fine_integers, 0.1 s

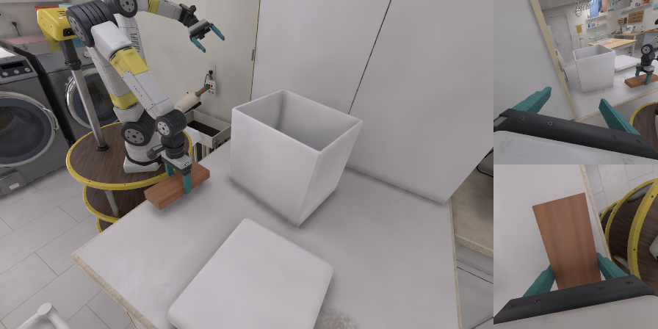R 228 -398 58, 0 -1 -100, -62 78 -1, 85. L 432 248 414, 52 -78 -36, -84 -37 -41, 110. Camera 280 -1104 710, 22 75 -62, 97 -22 8
22808,-39778,5769,10310,-29676,101,8488,43249,24805,41385,17869,-15618,15658,11000

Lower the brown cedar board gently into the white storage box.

23446,-39815,11137,11288,-29547,358,7483,43252,24814,41377,17866,-15615,15672,11000
